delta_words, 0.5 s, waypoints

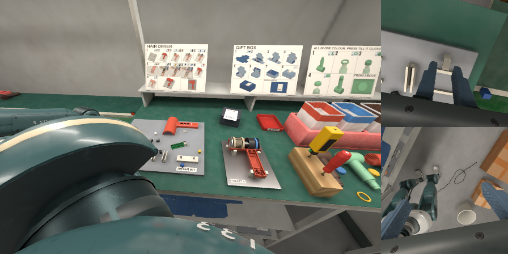R 394 147 -139, 0 100 0, 68 0 -73, 110. L -357 455 359, -1 100 -1, -100 -1 8, 24. Base. Head 47 39. Camera 521, 0 63 78, 100 0 0

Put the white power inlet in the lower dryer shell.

R right 0 L left 3 down 23 near 1 tipaway 1 ccw 1
